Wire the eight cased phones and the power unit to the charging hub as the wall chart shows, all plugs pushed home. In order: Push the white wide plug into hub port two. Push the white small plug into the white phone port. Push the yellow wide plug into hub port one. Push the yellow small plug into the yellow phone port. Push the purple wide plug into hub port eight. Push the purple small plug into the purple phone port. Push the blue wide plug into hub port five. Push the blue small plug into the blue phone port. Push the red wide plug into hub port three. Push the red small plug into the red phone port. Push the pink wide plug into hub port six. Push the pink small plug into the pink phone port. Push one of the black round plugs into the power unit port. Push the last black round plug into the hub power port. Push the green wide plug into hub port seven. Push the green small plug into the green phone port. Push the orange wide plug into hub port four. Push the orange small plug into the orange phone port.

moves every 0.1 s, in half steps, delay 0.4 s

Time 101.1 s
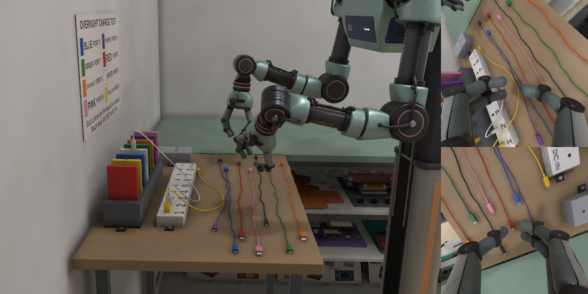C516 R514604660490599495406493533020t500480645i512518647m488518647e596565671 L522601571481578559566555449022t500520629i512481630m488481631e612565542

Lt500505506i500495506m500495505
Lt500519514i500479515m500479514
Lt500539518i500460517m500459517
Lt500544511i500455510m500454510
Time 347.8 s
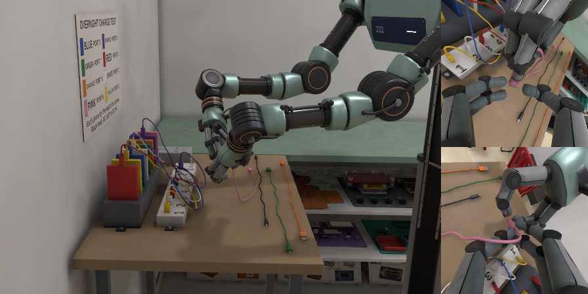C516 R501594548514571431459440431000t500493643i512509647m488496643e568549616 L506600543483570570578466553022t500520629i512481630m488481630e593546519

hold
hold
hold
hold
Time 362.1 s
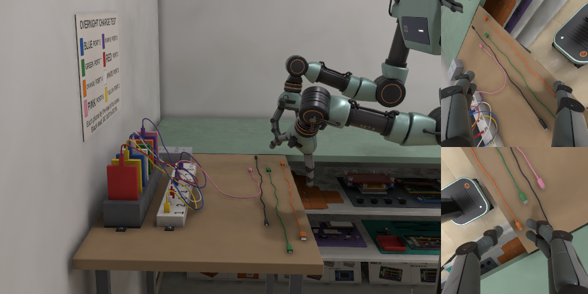C516 R556604658489599496412492547051t500465650i512533651m488534651e640565656 L550601568490578562557555439126t500575646i512426647m488426647e634565525

Rt500497499
R498500499t500509500i500492500m500492500 L498498499t500491500i500508500m500508500
R493502497500498500500t500513500i500488500m500489500 L493494502t500488500i500512500m500512500
R484506496501494498500i500489499m500489499 L486492503503502499500t500489500i500511500m500511500
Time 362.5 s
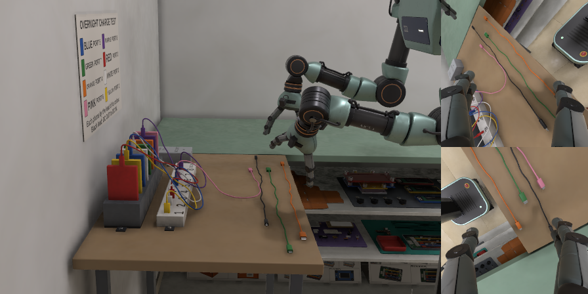C516 R556604658489599496412492547126t500427647i512572647m488572647e640565656 L550601568490578562557555439126t500575646i512426647m488426647e634565525

R477508493501492498500t500508499i500490499m500490499 L480490503t500492499i500510499m500511499
R473510492501492498500t500507500i500489500m500489500 L475490503503502499500t500493500i500511500m500511500
R473512492503492497500t500506500i500488500m500488500 L475488503504502500500t500494500i500511500m500511500
R472512494503492497500t500507500i500488500m500488500 L477488504504502500500t500494500i500512500m500512500
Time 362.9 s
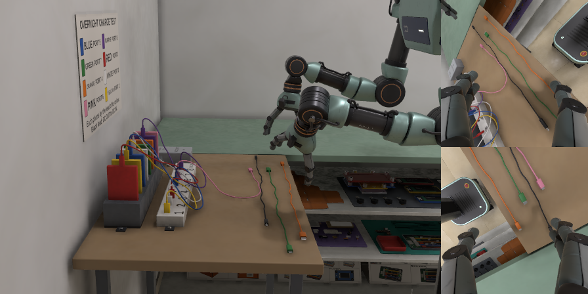C516 R556605658490599496412493546116t500433646i512565647m488566647e639565655 L549600568490578562557555439117t500567646i512434647m488434647e633565525

R473510492501492498500t500507500i500488495m500488496 L477488504503502499500t500493500i500511500m500512500
R473510492501492498500t500508500i500488490m500488491 L477488504503502499500t500493500i500511500m500512500
R474510494503492499500t500508500i500487485m500487485 L475488503503502499500t500492500i500512500m500512500
R472510494503492499500t500509497i500489489m500489488 L475488503503502499500t500491500i500512500m500512500
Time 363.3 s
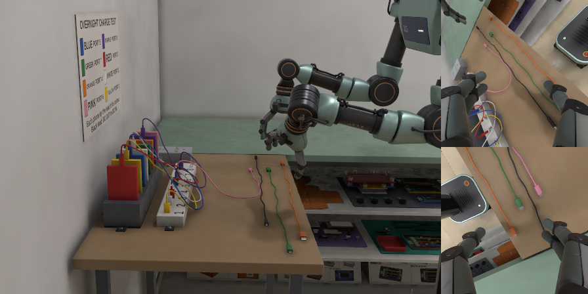C516 R550607656492600497409494540093t500442646i512552647m488553647e632564653 L544598569492577564557556440094t500558646i512447647m488447647e627564526

R473512492501492496500t500509493i500490494m500490493 L474486505504502500500t500491500i500512500m500512500
R473512492501492496500t500509489i500490498m500490497 L475488503t500491500i500512500m500512500
R472510494501492498500t500512486i500489499m500488499 L475488503502502501500t500489500i500513500m500512500
R474510494501492498500t500511490i500494499m500495499 L477488504503502499500t500488500i500511500m500506500
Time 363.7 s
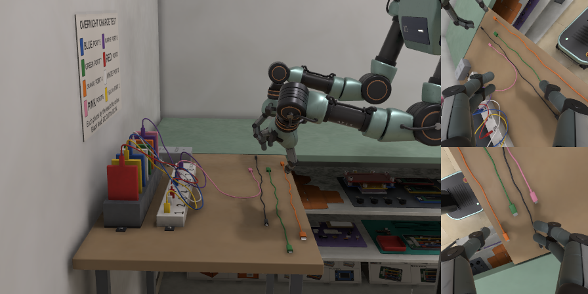C516 R543610655494600498406495535067t500451646i512535637m488536638e626562651 L538596569494575566556557440072t500550646i512460647m488461647e621563526

R475510492503492499500t500509495i500495500m500495500 L477488504504502500500t500488500i500506500m500506500
R477512493503492499500t500506499m500497500 L475488503504502500500t500487500i500504500m500504500
R481514495t500505500 L475488503503502499500t500498499i500502499m500502499
R482516495500496500500t500508500 L477486504503502499500t500494498i500506498m500506498
